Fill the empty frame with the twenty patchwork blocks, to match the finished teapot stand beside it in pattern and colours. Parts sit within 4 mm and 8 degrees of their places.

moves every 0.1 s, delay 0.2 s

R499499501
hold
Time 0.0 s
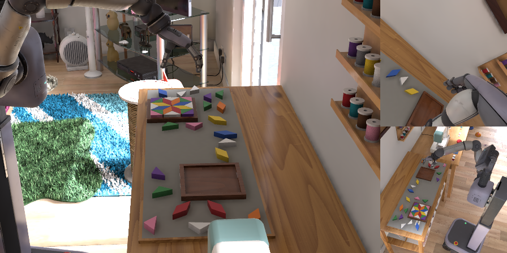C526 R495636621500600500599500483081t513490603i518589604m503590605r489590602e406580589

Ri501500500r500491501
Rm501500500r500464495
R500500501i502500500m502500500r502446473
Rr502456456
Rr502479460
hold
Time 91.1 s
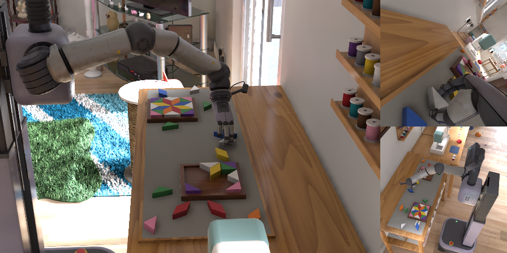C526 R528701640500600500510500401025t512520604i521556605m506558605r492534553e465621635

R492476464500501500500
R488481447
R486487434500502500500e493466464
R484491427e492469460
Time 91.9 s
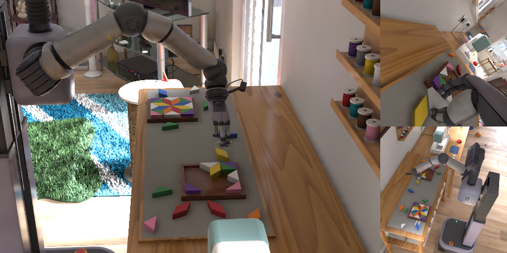C526 R523691614500600500508500400025t512520604i521556605m506558605r492534552e461603621

R484502426500502500500e493492462
R485504429500502500500e493495464
R486507438t502504500i499497500e495499469
R489510451e498504476
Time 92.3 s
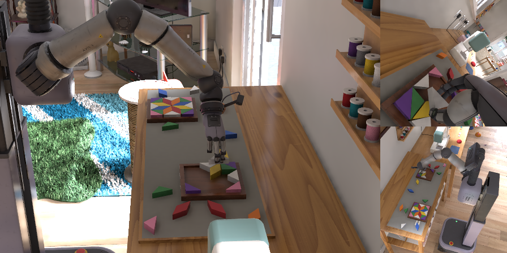C526 R519691590500600500507500400025t512520604i521556605m506558605r492534552e459598609

R492511467
R495508482
hold
hold
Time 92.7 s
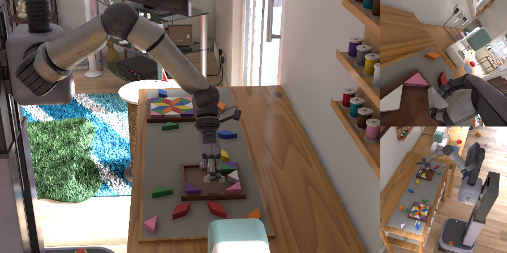C526 R515694573500600500505500400025t513519605i520557606m506557605r492534552e458599600

hold
hold
R500499500500503499500
R500500499500504499500
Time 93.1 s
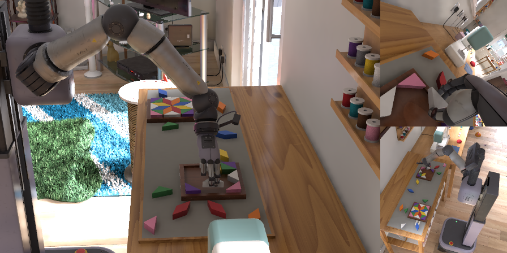C526 R515695571500600500505500400025t513519605i520557606m506557605r492534552e458599599

R500502499500504499500
R499504500
R499506501t499504499m500499500
R499508501
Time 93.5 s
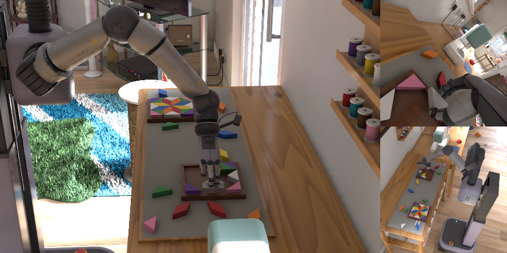C526 R515696570500600500502500400025t513519605i520557606m506557605r492534552e459600599

R499509501
R500508500
R500506500
R500504499
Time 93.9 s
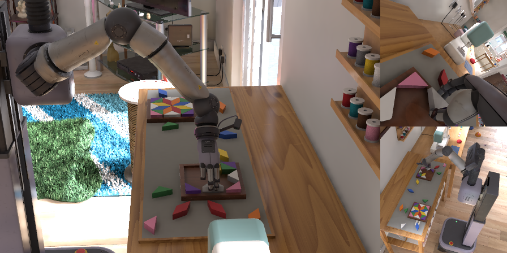C526 R515698570500600500501500400025t512519604i520556606m506558605r492534552e460602600

R499503499
hold
hold
R499500500
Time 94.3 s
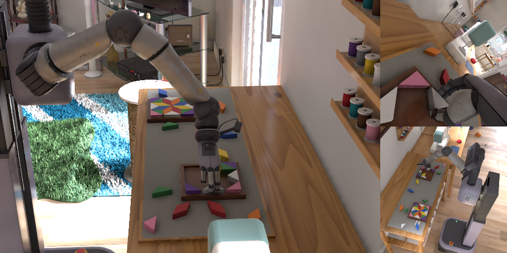C526 R515700570501600500501500400025t512519604i520556606m506558605r492534552e460603600

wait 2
Rt501502500i500499500
R499499501t500501500i500501500m500501500
Rt500499500i500502500m500502500
R499498501t500497500i500504500m500503500
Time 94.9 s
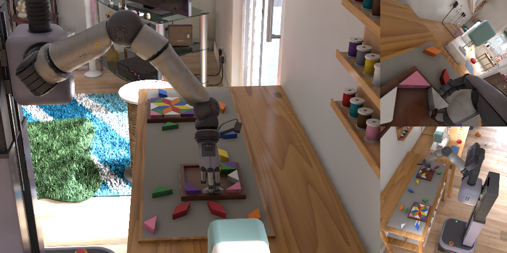C526 R515700570501600500501500400025t512519605i520556606m506557605r492534552e461603600

R499496501t500496500i500504500m500504500
R499494501t500493500i500511500m500507500r500500501
R499490501t500496500i500508500r500500502
R498486501r500500503
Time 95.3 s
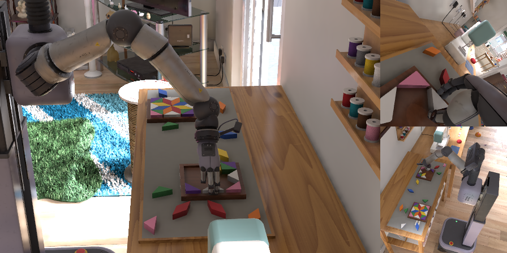C526 R515700570500600500501500400032t512515605i520560606m506561605r492534552e460603600

R490484501500497500500m500502500
R480484502500494500500i500500499e485477499
R465488503500490500500r500500501e479470503
R454491504499487500500e476467508
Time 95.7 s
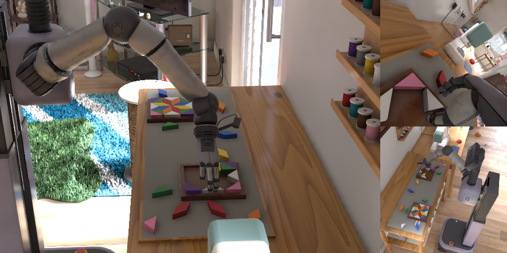C526 R514696570500600500503500400042t512512605i520567606m506566605r492534555e459600600

R446495505499484500500e475467515
R442497505500483500500
R443500505500484501500
R446502504501485501500e486483530
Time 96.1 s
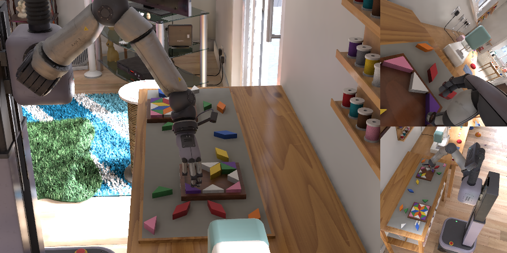C526 R501694570501600499517499401042t512512605i520567605m506566605r492534555e452591602

R455505504501488501500e491490522
R466507504501491501500
R478507503
hold
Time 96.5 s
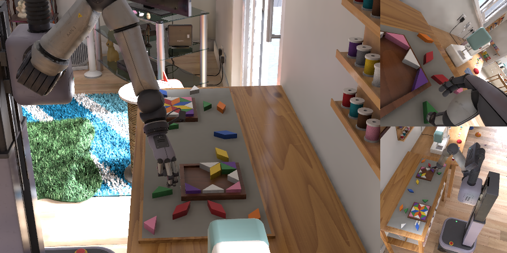C526 R485694571501600500532499405042t512512605i520567605m506566605r492534555e447585610

hold
hold
hold
hold
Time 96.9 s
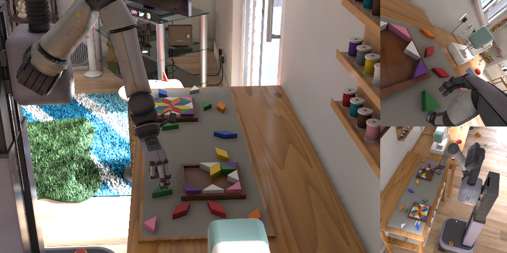C526 R481696572500600500535500406042t512512605i520567605m506566605r492534555e446584610

R500507501e504504489
R501513501500499500500e506508478
R500518501e508511472
R500517501e507511473
R500512501e504509478
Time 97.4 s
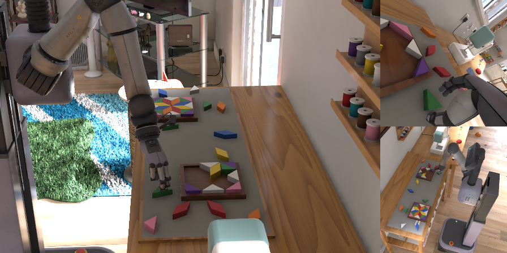C526 R481698572500600500536500407042t512512605i520567605m506566605r492534555e447585608

R500507501e501506482
Re500503488
hold
hold
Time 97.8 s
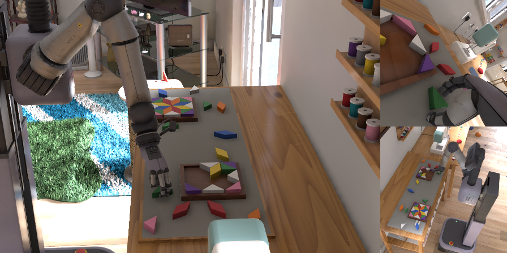C526 R481702572500600500536500407042t512512605i520567605m506566605r492534555e449588600

hold
hold
Rt500505500i500495500m500495500
hold
Rt500505500m500495500
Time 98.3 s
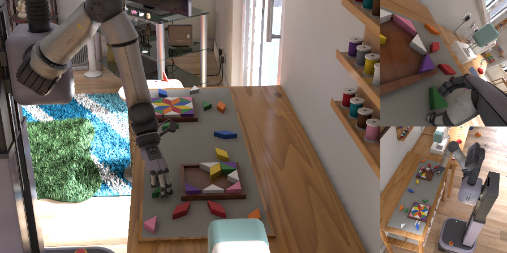C526 R481703572500600500536500407042t512512605i520567605m506566605r492534555e449588598

Rt500505500i500496500m500495500
Rt500504500i500496500m500495500
Rt500504500i500496500m500495500
Rt500505500i500496500m500495500
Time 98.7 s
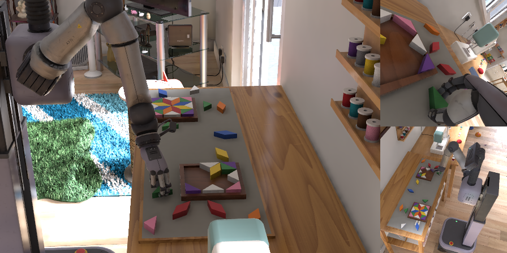C526 R481703572500600500536500407029t512518605i520561605m506560605r492534555e449588598

Rt500500499i500496501m499500500
Ri500498501m500501500
Rt501505499i499500500m500497499r500500499
R499498501t501507499r500500498
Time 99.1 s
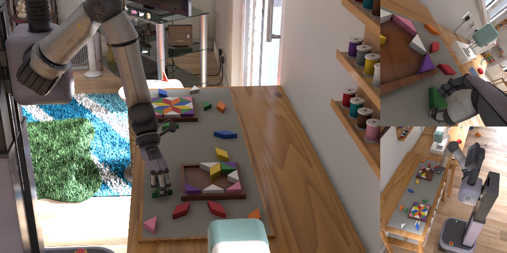C526 R481703572500600500536500407026t512519605i520557606m505557606r492534555e449588598

R499494501t501506500i500500499m500497499e495497496
R499488501r500500498e488492492
R500481501t500504499i500498499r500500498e483487492
R506476502499498499500t499504499e483485500
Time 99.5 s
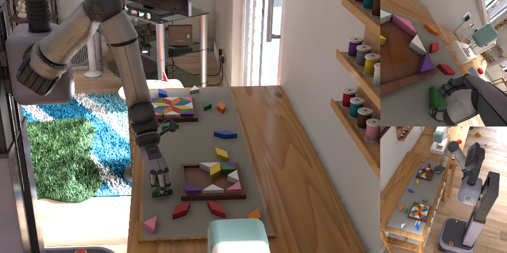C526 R481702572500600500536500407025t513520605i520559605m506557605r492534554e449588598

R518473504496494499500e487487509
R534475506493489497500e496493516
R550480507490484496500
R561486508489481494500
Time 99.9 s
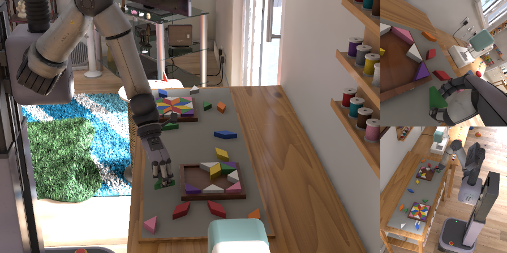C526 R484695572501600498539498408025t512520604i520558605m506557605r492534552e444584597

R567491508488479493500
R568495509488479492500
R567497508488479491500
R559503508490481491500
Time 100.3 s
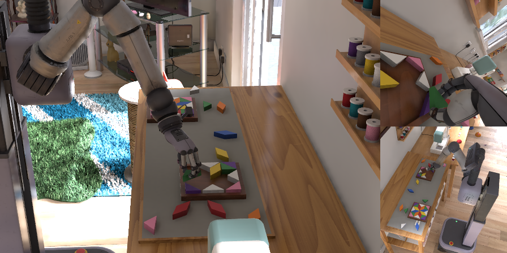C526 R503691574508599488556485418025t512520604i520558605m506557605r492534552e447585603

R548510506492484492500
R532514504495489494500
R518510502
hold
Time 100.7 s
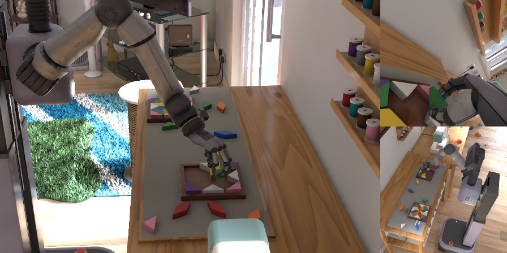C526 R521692576519596480569472433025t512520604i520558605m506557605r492534552e454593603

R502501502
hold
hold
hold
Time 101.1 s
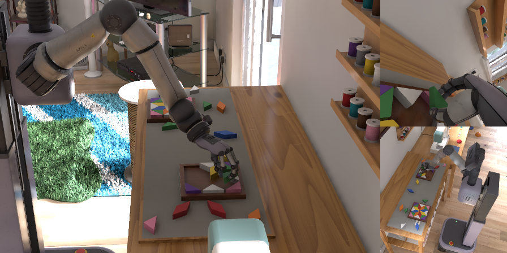C526 R524694576522595480570470436025t512520604i520558605m506557605r492534552e457597602

R499500501499497500500
R499501502499495501500e498500490
R499504502499495501500
R500507501e501506485
R499511501500498500500
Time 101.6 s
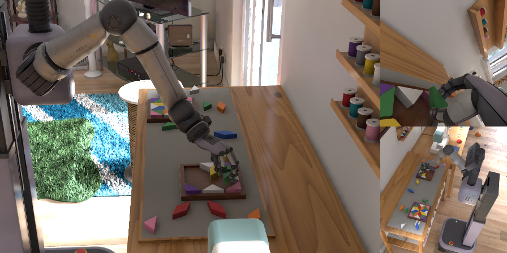C526 R524694576523595480572470438025t512520604i520558605m506557605r492534552e457597601

R500512501
R500510501
R500507500
hold
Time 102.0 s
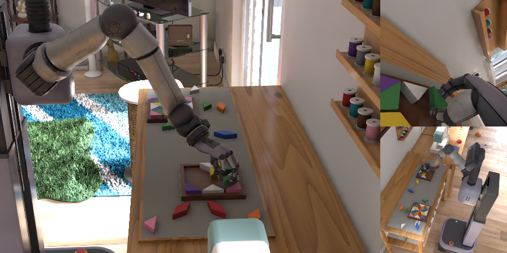C526 R524697576523595480574470440025t512520604i520558605m506557605r492534552e457599597

hold
hold
hold
Rt500503500i500499500
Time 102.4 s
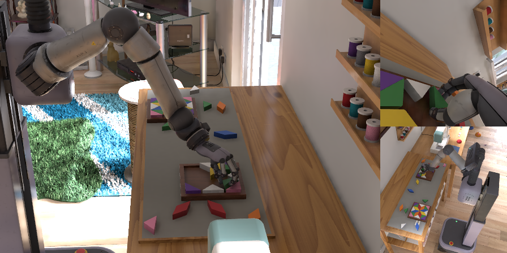C526 R524699576523595480574470440025t512520604i520558605m506557605r492534552e458601596

R500499501t500501500m500499500
R504499498t500499500i500501500m500501500
R507498495t500498500i500502500m500503500
R507498495t500497500i500504500m500504500
R505499496t500496500i500505500m500506500
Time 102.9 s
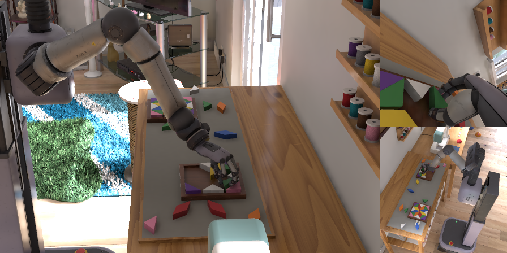C526 R525700576523595480574470440026t512519605i520558605m506557605r492534552e458601596

R501498499t500494500i500506500m500507500r500500502
R499496501
R498489503t501497499r500500503
R498481502t501500499
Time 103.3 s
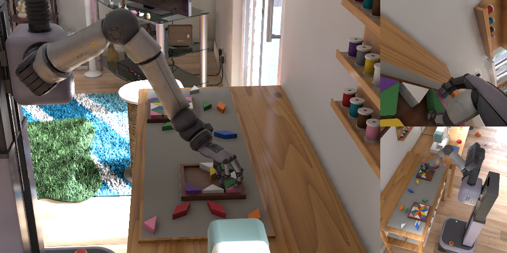C526 R527699574523595480574470440037t512513605i520563605m506563605r492534552e459601596

R502478493501501502500t500501500
R506481481503501504500
R512487464506503507500e499499499
R516493453508503509500e506507505
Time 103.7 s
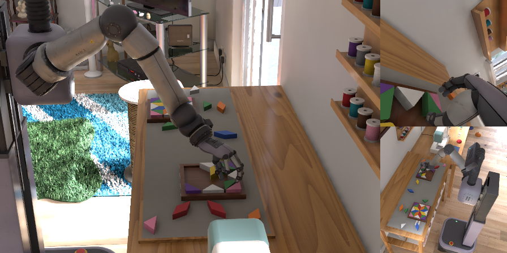C526 R526695574522595480574470440042t513511604i520566605m506566605r492534555e457598596

R517496453508503508500e512514511
R518496459507502507500e512517503
R517497466506501505500e504518479
R517499466506501505500
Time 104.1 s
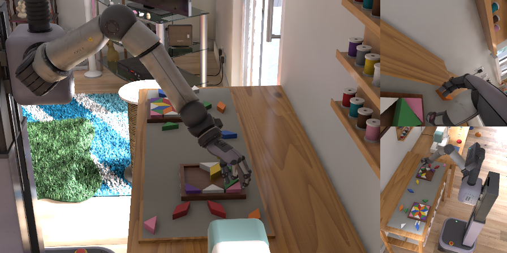C526 R530693562513598487574482435041t512512605i520566605m506566605r492534555e458599597

R517502460507502506500
R515505457508503507500
R511507461507502507500
R507507471505502505500
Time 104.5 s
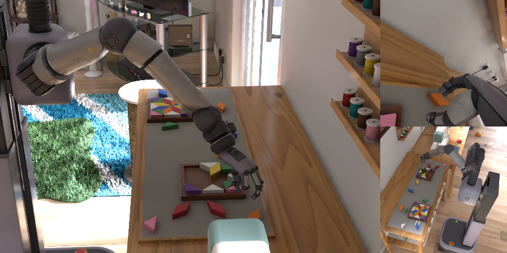C526 R536693551507600493574490433041t512512605i520566605m506566605r492534555e458606586

hold
R500502493
hold
hold
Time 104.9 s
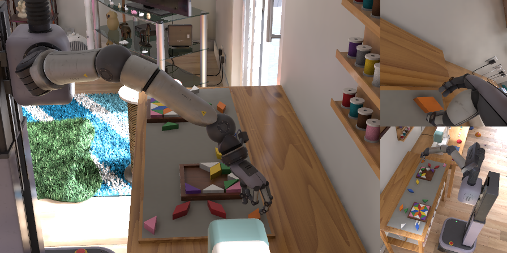C526 R539696541500600499572500431041t512512605i520566605m506566605r492534555e456618575

hold
R499506500
R499513499
R499517500500501500500
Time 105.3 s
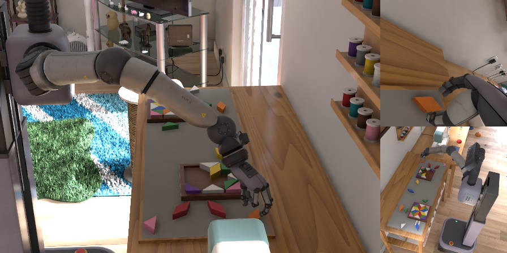C526 R539696540500600500572500431041t512512605i520566605m506566605r492534555e456618574

R499517500
R499512501
R499507501
hold
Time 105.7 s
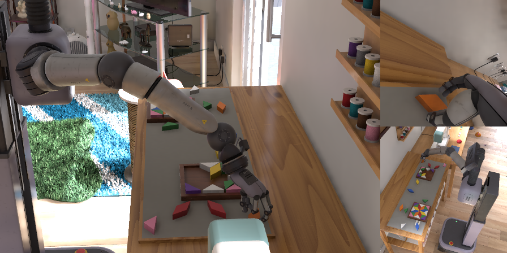C526 R539701540500600500572500430041t512512605i520566605m506566605r492534555e457621575

hold
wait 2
Rt500505500i500495500m500495500
hold
Rt500505500m500495500
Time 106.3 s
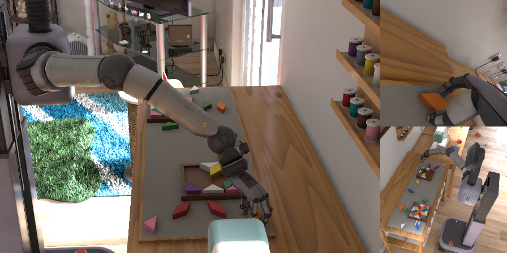C526 R539702540500600500571500430041t512512605i520566605m506566605r492534555e458623575

Rt500505500i500496500m500495500
Rt500504500i500496500m500495500
Rt500505500i500496500m500495500
Rt500500499i500496500m500499500
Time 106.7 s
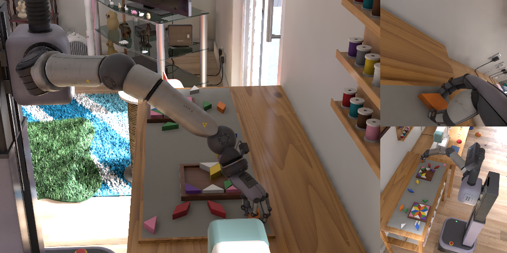C526 R539702540500600500571500430030t512518605i520561605m506561605r492534555e458623575

Rt500503499i500501500m500499499
Rt501507499i500499500m500497499r500500499
Rt501508499r500500497
R499497501i500498499
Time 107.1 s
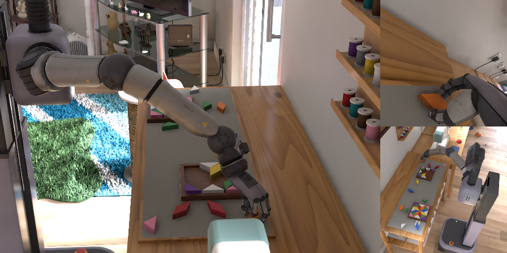C526 R539702540500600500571500430027t512518604i520558605m506558605r492534555e458623575

R499494501t500506499i500497499m499496499
R499488501r500500498
R499480500r500500498
R498476504499497500500
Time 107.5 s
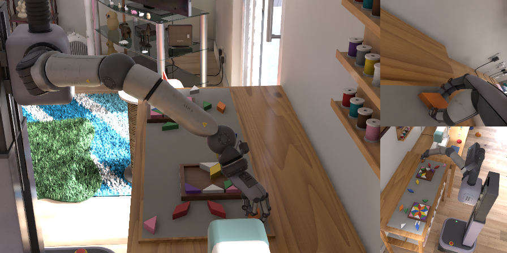C526 R539702540500600500571500430026t513520604i520559605m506558606r492534552e458622575

R496475510499490500500
R494479516498483501500i499497500r500501499
R493484520498479501500
R492490522497476501500
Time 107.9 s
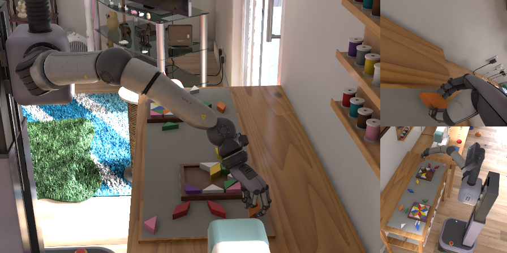C526 R539696541500600499574499432025t513520605i520558605m505558606r492534551e456618574

R492493524497475500500e483489485
R492495525497474500500
R492496525497474500500
R492496525497474500500
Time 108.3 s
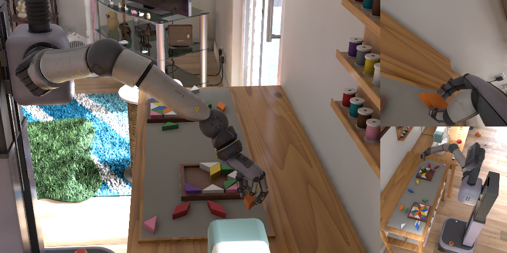C526 R537692547500600496588499452025t513520605i520558605m505558605r492535550e451612572

R491497525497474499500
R491497525498474499500
R491497525498474499500
R491498524498474499500
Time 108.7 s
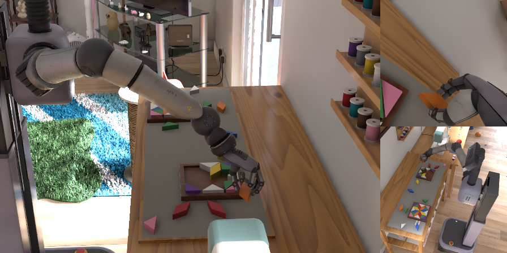C526 R534692554501600493597497478025t513520605i520558605m505558605r492535550e446611567

R491498524497474499500
R491499524497474499500
R491499525497474498500
R491500524498474498500t499506499m501496499r500500499
